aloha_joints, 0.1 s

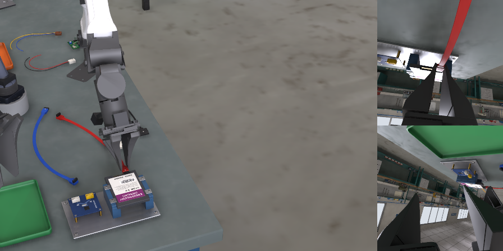R joints 8 -57 152 30 94 -27, 284 -300 113, 81 5 -58, -33 85 -40, 75. L joints 48 35 80 28 96 8, 420 -89 46, 47 -37 -80, 63 78 1, 13. Camera 1065 -954 939, -39 71 -59, 87 49 0
[0.846, 0.619, 1.399, 0.487, 1.677, 0.133, 0.17, 0.137, -0.998, 2.659, 0.530, 1.635, -0.464, 1.00]

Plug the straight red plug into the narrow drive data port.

[0.846, 0.628, 1.388, 0.484, 1.680, 0.133, 0.04, 0.137, -0.998, 2.659, 0.530, 1.635, -0.464, 1.00]
